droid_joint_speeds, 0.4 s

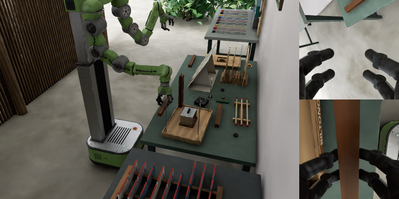R joints 1 -1 51 44 142 115 -38, 537 -202 89, -1 0 -100, -100 1 1, 20, tips 18 -18 145, 18 18 146, -18 19 146, -18 -17 146. L joints 62 26 4 117 121 146 121, 328 666 353, 27 51 -82, -39 -72 -57, 46, tips 19 31 147, 18 -31 147, -18 -31 147, -18 31 147. Torso joints 738. Base. Camera 965 -1646 1085, -29 79 -54, 94 33 -4

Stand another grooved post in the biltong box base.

[0.01, -0.07, 0.12, 0.01, -0.32, 0.09, -0.03, 0.96, 0.000, 0.000, 0.000, 0.000, 0.000, 0.000, 0.000, 0.000, 0.000, 0.000, 0.000, 0.000, 0.00, 0.00, 0.00, 0.00, 0.00, 0.00, 0.00, 0.63, 0.000, 0.000, 0.000, 0.000, 0.000, 0.000, 0.000, 0.000, 0.000, 0.000, 0.000, 0.000, 0.000, 0.000, 0.000, 0.000]
